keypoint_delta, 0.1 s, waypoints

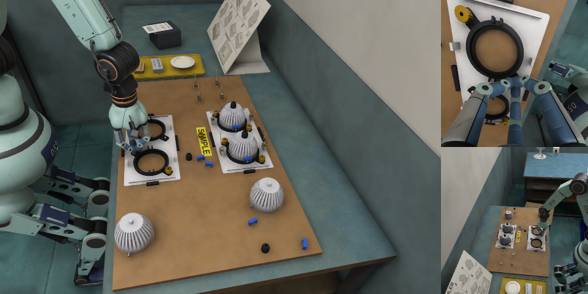R -212 591 619, 0 100 0, -99 0 12, 0, tips 0 -8 147, 8 -2 145, -2 3 145. Base. Camera 637, 3 69 73, 100 -4 0

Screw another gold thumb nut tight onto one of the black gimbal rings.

R500507499498500501498500501t500508495i489498495m507493495 B499500500
